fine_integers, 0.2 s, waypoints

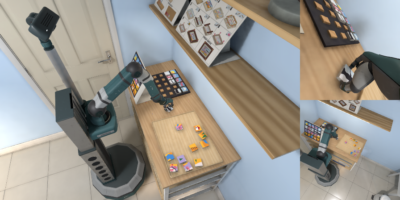R 595 59 16, 6 -16 -99, 95 31 1, 30, tips 15 15 124, 15 76 125, 7 44 69. Base. Camera 178 -784 1227, 19 62 -76, 93 -35 -6
59509,5915,1625,17611,24270,-1398,2993,1536,1509,12389,1543,7605,12517,657,4397,6923,0,0,0

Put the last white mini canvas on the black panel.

60622,7247,1571,21779,22930,574,1504,1587,2149,12333,1595,7050,12452,656,4391,6787,10,0,-3
